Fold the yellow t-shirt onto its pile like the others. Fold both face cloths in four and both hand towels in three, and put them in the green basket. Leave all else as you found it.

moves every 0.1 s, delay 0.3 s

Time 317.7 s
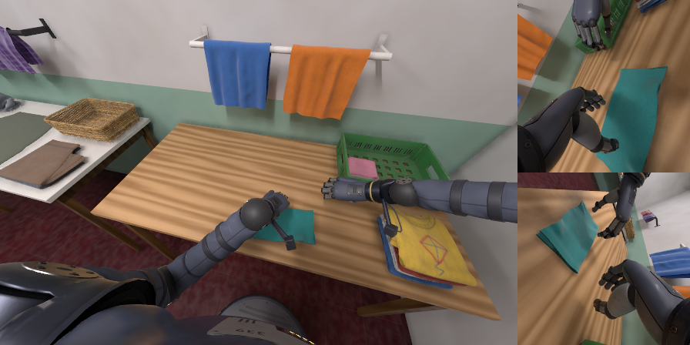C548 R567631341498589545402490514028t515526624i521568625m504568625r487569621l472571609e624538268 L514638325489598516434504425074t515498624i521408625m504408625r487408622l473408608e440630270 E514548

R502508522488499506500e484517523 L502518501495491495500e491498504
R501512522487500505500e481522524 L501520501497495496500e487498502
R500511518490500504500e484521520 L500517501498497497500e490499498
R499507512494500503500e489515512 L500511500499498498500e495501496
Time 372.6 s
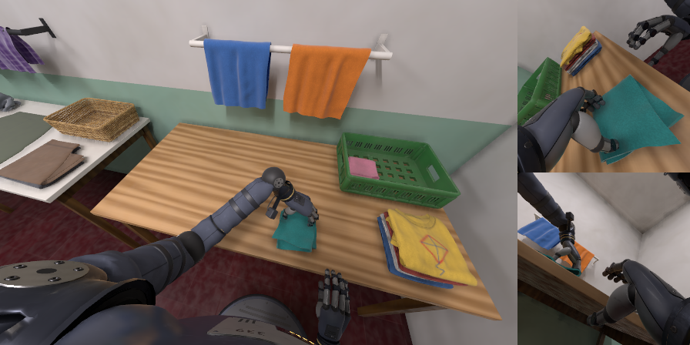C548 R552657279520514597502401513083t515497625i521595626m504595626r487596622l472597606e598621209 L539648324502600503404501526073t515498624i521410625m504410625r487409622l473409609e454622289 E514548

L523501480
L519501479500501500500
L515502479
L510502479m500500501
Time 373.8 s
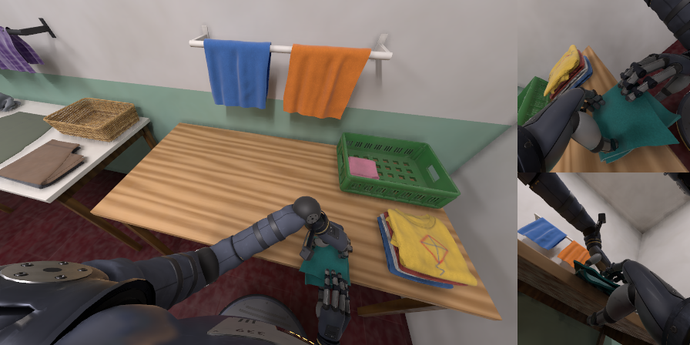C548 R552657279520514597502401513083t515497625i521595626m504595626r487596622l472597606e598621209 L556648297503600503404502529072t515497624i521409625m504409626r487409622l473409609e463626279 E514548

hold
Lt501500501m501500500
hold
hold
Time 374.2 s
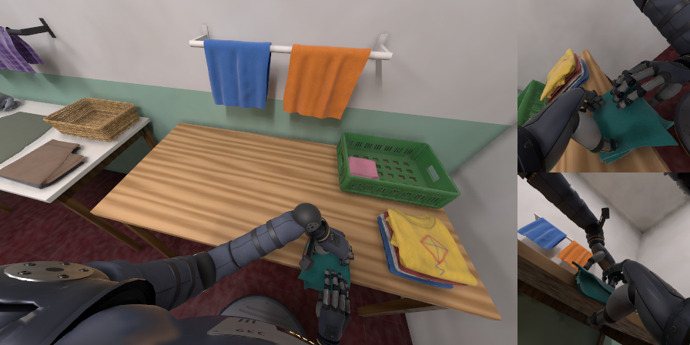C548 R552657279520514597502401513083t515497625i521595626m504595626r487596622l472597606e598621209 L555649294503600503404502529072t515496624i521409626m504409626r487409622l473409609e462627277 E514548

Lt502500500
Lt501498500i500501500m500501500r500505500l500503501
Lt501492500i500504500m500503499
Lt501486500i500507500m500505499
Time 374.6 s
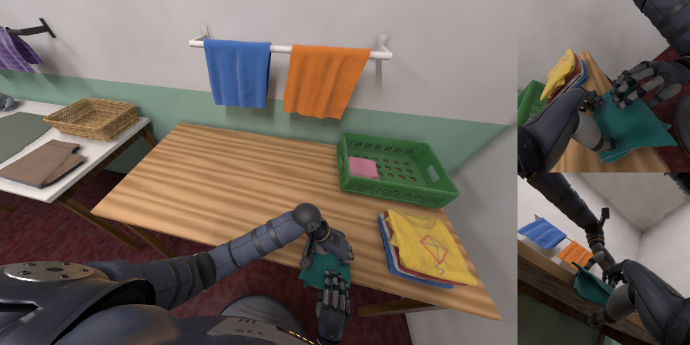C548 R552657279520514597502401513083t515497625i521595626m504595626r487596622l472597606e598621209 L555649294503600503404502529071t514496625i521410626m504409626r487409622l473409609e462627277 E514548

Lt501488500m500504500r500502500l500501500
L499502500t501493499i500505500m500504500r500504500l499503499
Li500505499m500505500r500506500l499505499
Lt500499500i500504500m500505500r500507500l499505499
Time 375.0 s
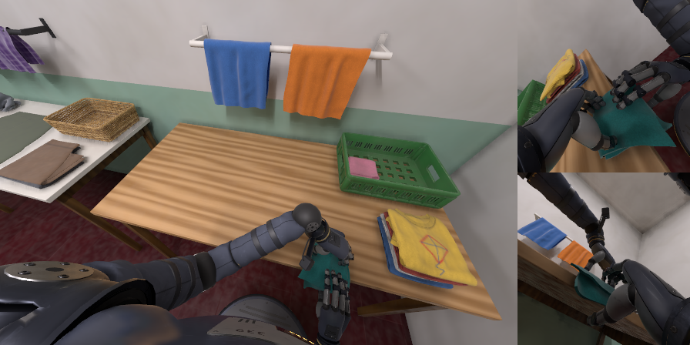C548 R552657279520514597502401513083t515497625i521595626m504595626r487596622l472597606e598622209 L555649294503600503404502529058t515487625i521414626m504413625r487414622l473414610e462627277 E514548

Lt500499500i500504500m500504500r500506500l500504499
Lm500503500r500504500l500504500
Lr500503500
R501500501t500499500i500501500r500498500l500498501 Lt501500500
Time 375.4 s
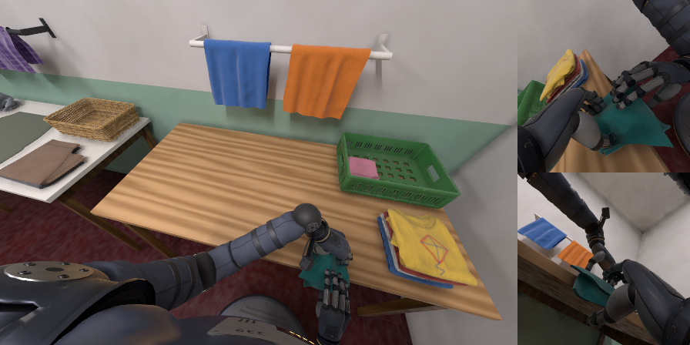C548 R552657279520514597502401513083t515497625i521595626m504595626r487596622l472597606e598622209 L555649294503600503404502529053t515486624i521418625m504418625r487422622l472420609e462627277 E514548

R502500503t500504501i500498500m500499500 Lm500502500r500502500l500501500
R503499505t500502500m500498500
R503499505
R503499505t500501499i500497500m500496500r500497500l500498501
R503498504t500502500 Ll500501500
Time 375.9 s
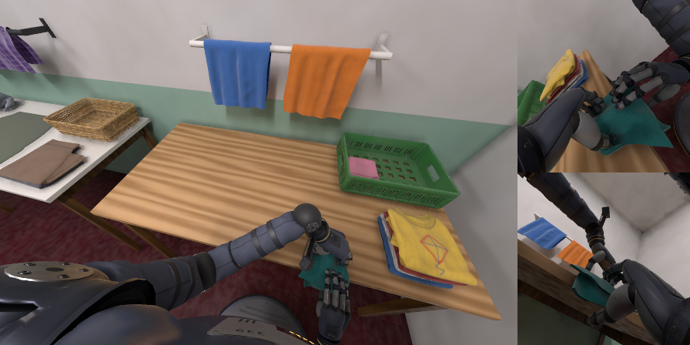C548 R552657280520514597502401513081t515499625i521595626m504595626r487595622l472595607e598621209 L555649294503600503404502529052t515486624i521419625m504420625r487425622l472423609e462627277 E514548

R503498504t500503500i500497500m500495500r500495500l500496502
R502499503t500503500i500497500
R500499502i500497500m500495500r500495500l500496501 Lr500501500
R499498500t500503500i500496500
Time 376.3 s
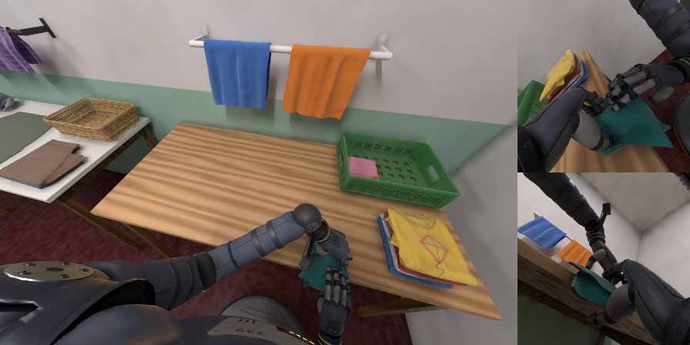C548 R554656282520514597502401514075t515501625i521591626m504591626r487592622l472593608e599621210 L556649294503600503404502529051t515486624i521419625m504421625r487425622l472424609e462627277 E514548

R499498498t500503500m500495500r500495500l500496500
R500498496t500503500i500496500
R499498495t500504500i500496500r500497500l500497500
R499498494i500496500m500497500r500497500l500497500
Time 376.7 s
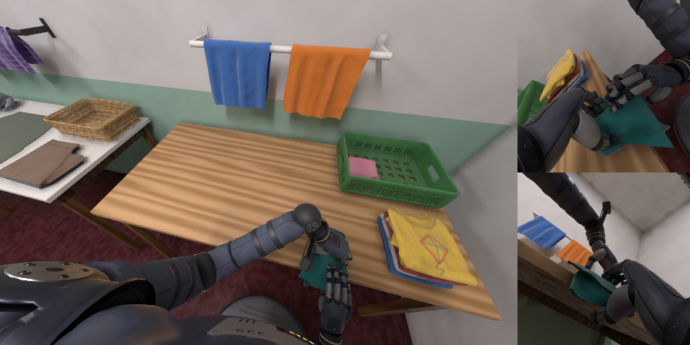C548 R554655282520514597502401513067t515504625i521587626m504586626r487586622l472588609e599621210 L556649294503600503404502529051t515486624i521419625m504421625r488426622l472424609e462627277 E514548

R499498495t500503500i500496500
R499498496t500503500i500496500m500495500r500496500l500496500
R500497496t500503500i500496500
R500497497t500510500i500495500m500494500r500495500l500495500
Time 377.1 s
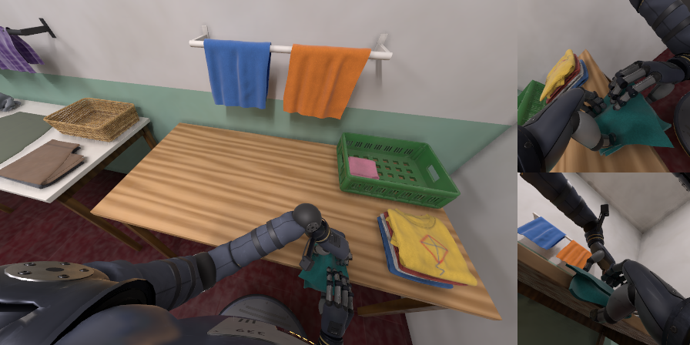C548 R554654280520514597502401514059t515508625i521582626m504582626r487582622l472584609e600620209 L556649294503600503404502529051t515486624i521419625m504421625r488426622l472424609e462627277 E514548

R500497498t500505500i500498500m500499500r500494500l500495500
Rt500504499i500496499m500497499r500492500l500493500
Rt500502500i500497500r500498500l500499500
Rt500503500i500498500r500496500l500496500
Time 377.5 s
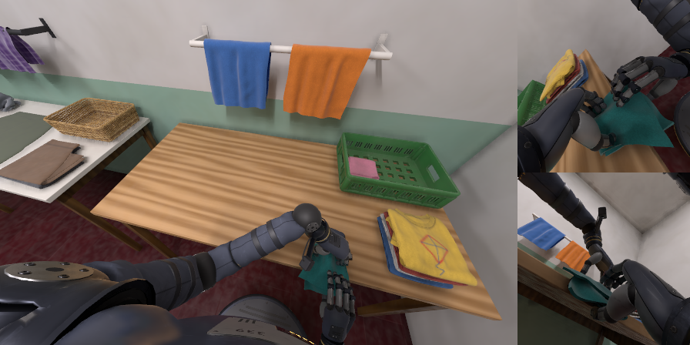C548 R554653278520514597502401513047t515515625i521577626m504576626r487577622l472579609e601619208 L555649294503600503404502529051t515487624i521419625m504421625r488426622l472424609e462627277 E514548

Rt500509499i500496500m500498500
Rt500502500i500499500m500500501r500499500l500499500
Ri500501500r500504500l500504500
Rm500501500
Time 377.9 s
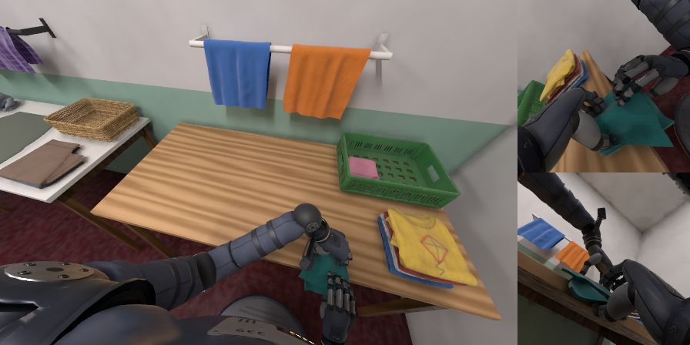C548 R554653278520514597502401513041t515518625i521574625m504574625r487571622l472574609e601619208 L556649294503600503404502529051t515486624i521419625m504421625r488426622l472424609e462627277 E514548

hold
hold
L500500500
hold
